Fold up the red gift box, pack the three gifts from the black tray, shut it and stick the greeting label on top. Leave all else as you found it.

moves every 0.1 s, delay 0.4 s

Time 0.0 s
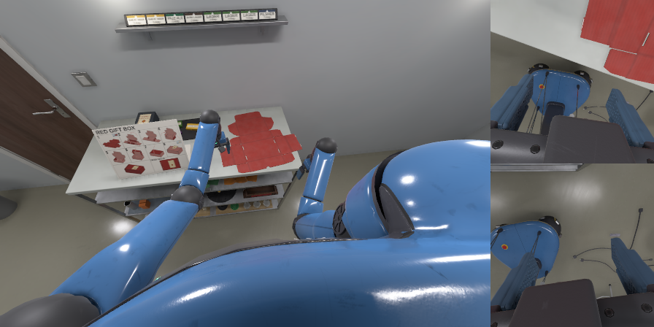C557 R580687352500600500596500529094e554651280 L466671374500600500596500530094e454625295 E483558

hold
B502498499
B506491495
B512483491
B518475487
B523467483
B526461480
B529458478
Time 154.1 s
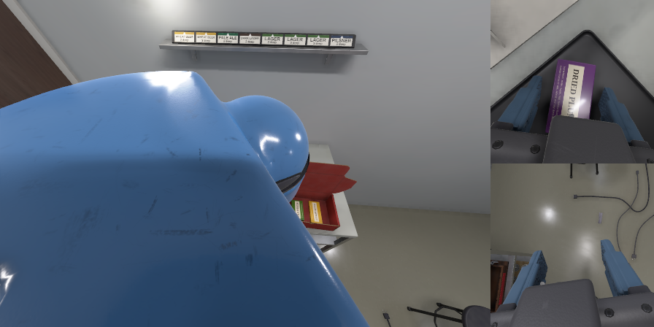C552 R620679198558581509516500401070e510654180 L431694407452580463439500579074e481618357 E580552

L500500500500499500460
L500500500500499500460
L500500500500500500460
hold
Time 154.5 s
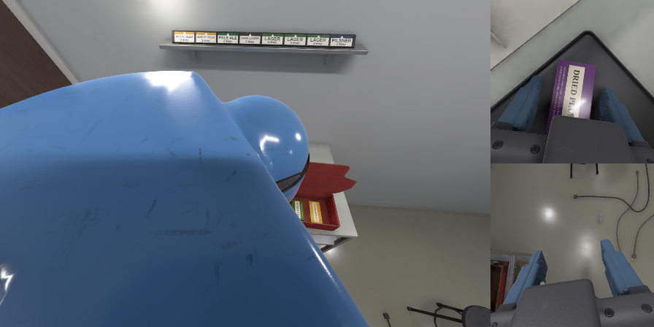C552 R620679198558581509516500401070e510654180 L431694406452580463439500579074e481619357 E580552

L500499500500500500460
L500499500500500500460
L500499500500500500490
L500500500500500500490
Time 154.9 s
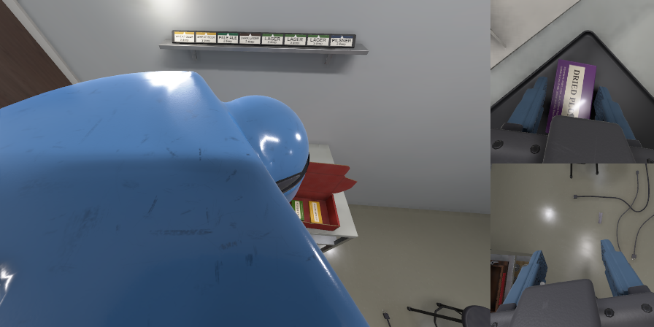C552 R620678198558581509516500401070e510654180 L431694406453580462438500579055e481619357 E580552

L500500500500500500490
hold
hold
hold
hold
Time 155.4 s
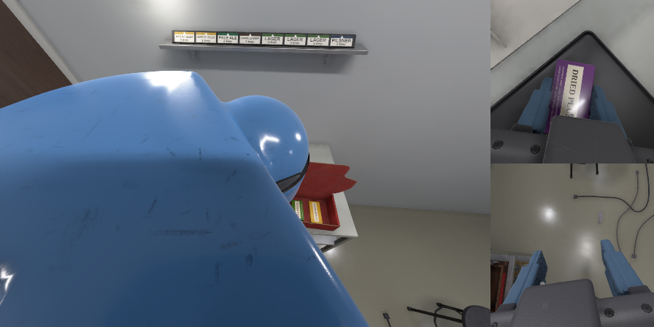C552 R620679198558581509516500401070e510654180 L431694406453580462438500579049e481618357 E580552

hold
L507488503501503501500
L514477505502506502500
L516473505502506503500
L520473504502507504500
L532475501504511504500
L541478497505513505500
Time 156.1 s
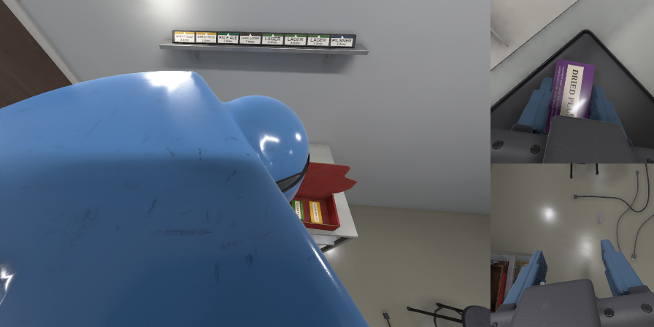C552 R620678197558581509516499401070e511654180 L433691407451580465441499581049e483622355 E580552

L547476492506515506500
L551473488507517507500
L551470485507517508500
L549467483507516508500
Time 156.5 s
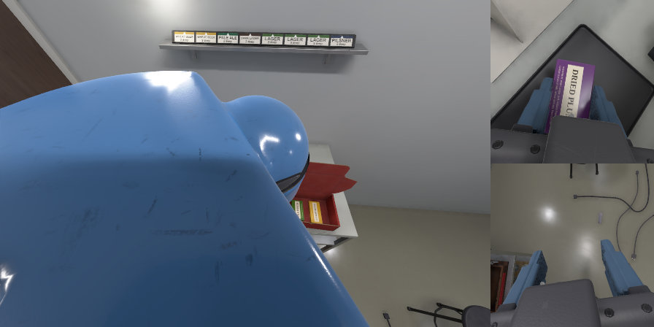C552 R620678197558581509516499401070e510654180 L445679409442579478453491588049e492633345 E580552

L546463483508517507500
L544460484508517507500
L543457485508516507500
L542455486508515507500
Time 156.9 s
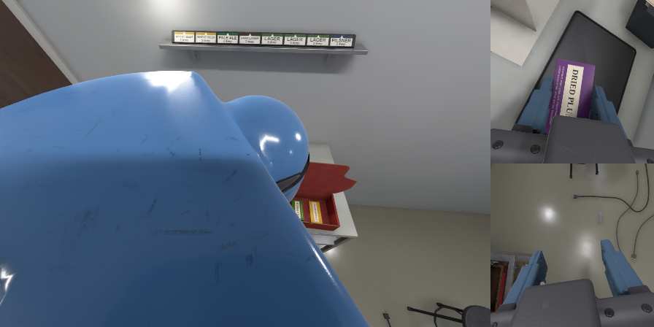C552 R620679198558581509516499401070e510654180 L467667403432573502478477595049e503645327 E580552

L542453487508514507500
L543453488508514506500
L544455488508514506500
L545456487508514505500
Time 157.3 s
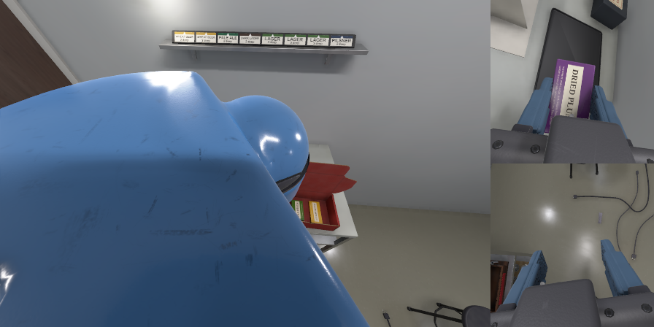C552 R620679198558581509516499401070e510654180 L487649396429564529506464593049e509651313 E580552

L547458485507514505500
L549461482507514504500
L551467478507515503500
L552472474505516503500
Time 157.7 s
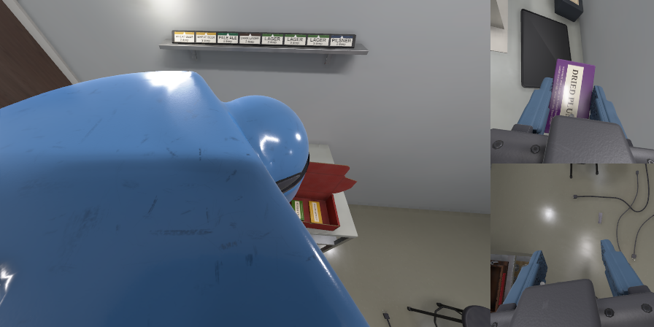C552 R620679198558581509516499401070e510654180 L506628390432552552529454584049e515651309 E580552

L552478470504517503500
L552485465504518503500
L549493460503519503500
L547499456502520504500
